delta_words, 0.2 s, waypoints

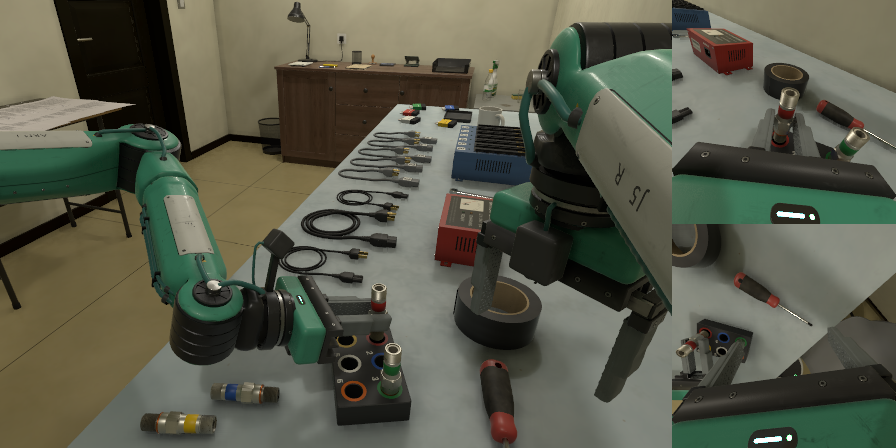R 175 252 278, 0 100 0, 55 0 -84, 110. L 50 352 429, 90 25 35, 36 0 -93, 24. Camera 424, 0 46 89, 100 0 0

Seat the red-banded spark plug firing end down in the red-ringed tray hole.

R tipaway 0 L down 3 tipaway 0 close 24
